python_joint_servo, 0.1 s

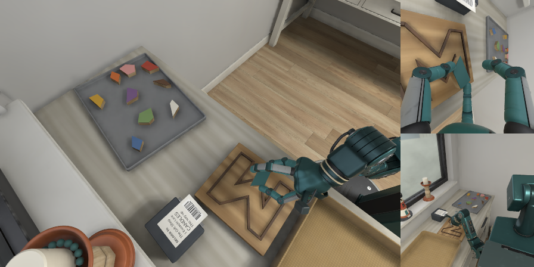R joints -57 38 107 15 -107 81, 425 465 120, 71 32 -63, 67 -58 46, 57, tips 0 -35 153, 36 21 152, -29 17 153. Torso joints 521. Base. Camera 431 708 677, 33 -35 -88, -72 -69 0
arm.servo_j([-0.994, 0.656, 1.861, 0.258, -1.868, 1.416])
arm.gripper.move(0.057)
arm.move_thumb(0.000, -0.035, 0.153)
arm.move_index(0.036, 0.021, 0.152)
arm.move_middle(-0.029, 0.017, 0.153)
torso.move(0.521)
base.move(0.000, 0.000, 0.000)

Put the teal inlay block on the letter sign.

arm.servo_j([-1.082, 0.558, 2.012, 0.168, -1.847, 1.534])
arm.gripper.move(0.043)
arm.move_thumb(0.000, -0.032, 0.152)
arm.move_index(0.037, 0.021, 0.152)
arm.move_middle(-0.025, 0.014, 0.152)
